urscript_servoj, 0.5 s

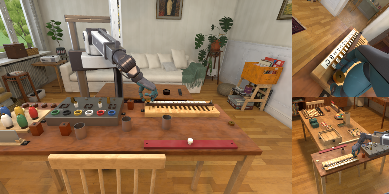R joints -11 81 82 36 -69 -78, 621 213 69, 0 -1 -100, 20 98 -1, 34, tips 15 23 122, 24 72 123, 6 72 123, -9 31 78, -18 32 70. Torso joints 706. Base. Camera 1284 -46 426, -84 31 -44, 34 94 2
servoj([-0.1858, 1.4148, 0.082, 0.6243, -1.2003, -1.3571])
rq_move(162)
set_thumb([0.015, 0.023, 0.122])
set_index([0.024, 0.072, 0.123])
set_middle([0.006, 0.072, 0.123])
set_ring([-0.009, 0.031, 0.078])
set_little([-0.018, 0.032, 0.070])
set_torso([0.706])
set_base([0.000, 0.000, 0.0000])

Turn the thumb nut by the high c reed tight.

servoj([-0.1894, 1.4346, 0.156, 0.6150, -1.6128, -1.8896])
rq_move(197)
set_thumb([0.015, 0.030, 0.122])
set_index([0.024, 0.067, 0.123])
set_middle([0.006, 0.064, 0.123])
set_little([-0.018, 0.032, 0.071])
set_base([0.000, 0.000, -0.0001])
